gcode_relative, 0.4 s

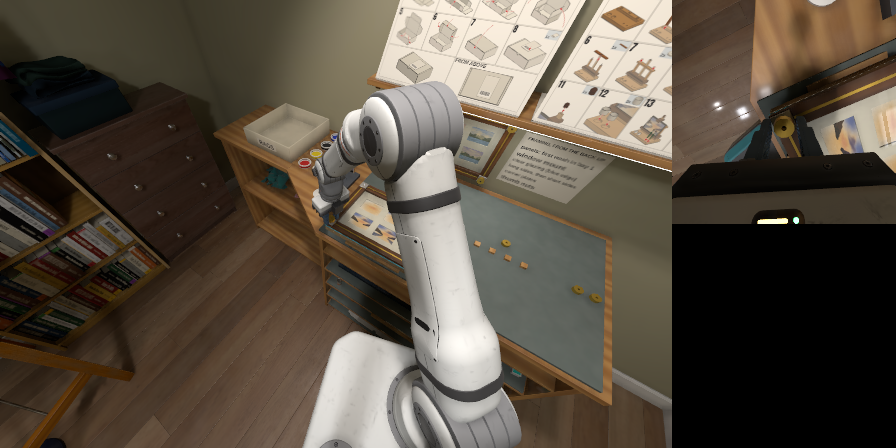R 500 348 886, 7 3 -100, 80 -59 4, 31. Base. Camera -4 173 1526, 59 19 -78, 30 -95 0

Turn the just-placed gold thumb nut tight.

G91 G1 X0.0 Y0.0 Z0.0 A-0.7 B-0.2 C7.2 S39.6
